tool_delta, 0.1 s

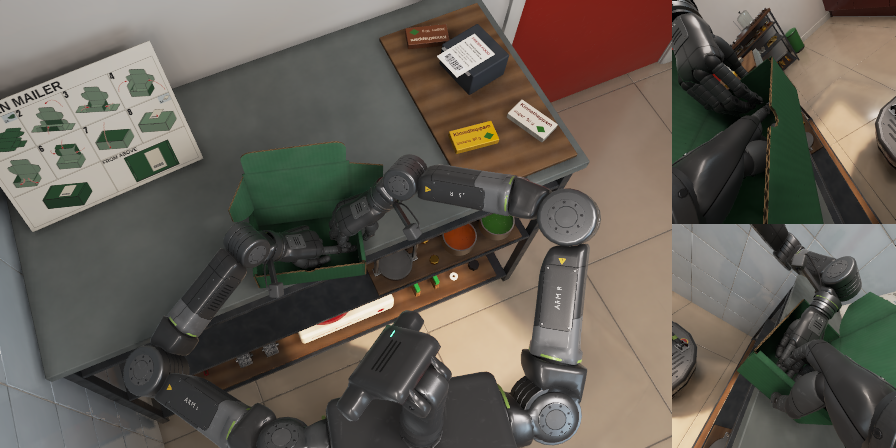R -8 1280 544, 0 100 0, -96 0 -27, 26, tips 15 26 125, 21 67 125, 4 67 125, -12 68 122, -27 70 110. L -111 1350 514, 3 100 2, -92 4 -39, 0, tips 31 -85 85, 31 -147 92, 5 -40 64, -10 -38 59, -22 -37 54. Base. Camera 2191, -4 91 41, 100 4 0

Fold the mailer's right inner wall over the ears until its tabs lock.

R500500500500500500499t500500499i500500500m500500500r500500500l500500500 L499500500t500506503i507498494m500499500r500500500l500499501 B500500500
